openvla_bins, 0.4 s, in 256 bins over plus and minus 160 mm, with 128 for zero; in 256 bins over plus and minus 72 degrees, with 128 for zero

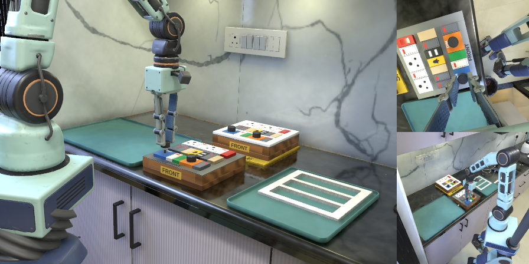R -86 10 1108, -3 96 28, -62 20 -76, 23. Base. Camera 421, 3 -96 -28

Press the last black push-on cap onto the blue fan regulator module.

128 139 131 128 128 128 25 128 128 128
